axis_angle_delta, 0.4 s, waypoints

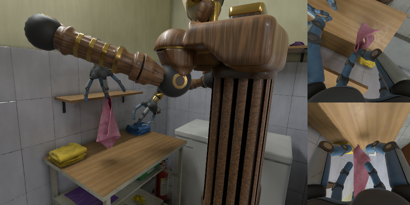R 547 -123 240, 29 58 -77, -58 74 34, 60, tips 0 -40 179, 40 0 179, 0 40 179, -39 0 178. L 607 121 446, -1 -23 -97, -90 42 -9, 1, tips 0 10 179, 116 0 177, 7 -11 179, -116 0 177. Base. Camera -239 828 592, 56 -81 -17, -82 -58 3

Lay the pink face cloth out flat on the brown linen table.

right position: 0.3 2.0 0.3; rotation: 0.98 0.11 -0.14 6.5; gripper: 6.0; thumb: 0.0 0.0 0.0; index: -0.1 0.0 0.0; middle: 0.0 0.0 0.0; ring: 0.0 0.0 0.0
left position: 0.6 -0.1 -0.2; rotation: 0.02 0.23 0.97 26.4; gripper: 0.0; thumb: 0.0 -0.8 -0.5; index: 0.0 0.0 0.0; middle: -0.7 1.2 -0.7; ring: 0.0 0.0 0.0
base: 0.0 0.0 0.0
